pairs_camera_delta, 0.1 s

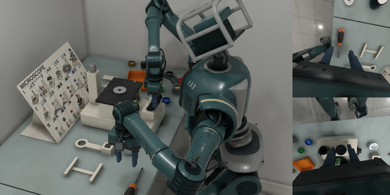R 41 16 1739, 4 77 63, -19 63 -75, 37. L -67 217 1426, 1 83 56, -92 -22 33, 48. Base. Camera 1161, -1 -82 -56

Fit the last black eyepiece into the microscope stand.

R: position x=+2 y=-4 z=-4 grip=+6
